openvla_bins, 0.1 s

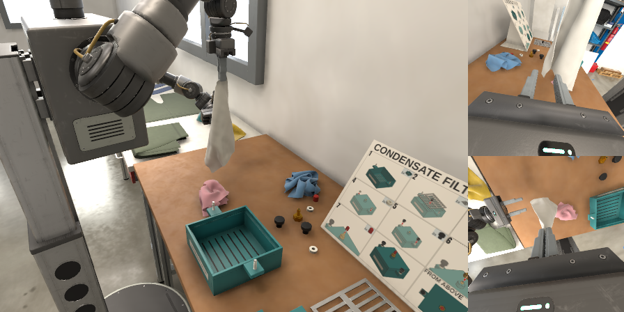R -38 -256 965, 1 88 48, 39 44 -81, 2. L -40 -110 1162, 40 59 -71, -91 20 -35, 32. Base. Camera 1454, 0 -88 -48

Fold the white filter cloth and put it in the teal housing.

128 128 128 128 128 128 11 130 131 125 128 128 128 74 128 128 128
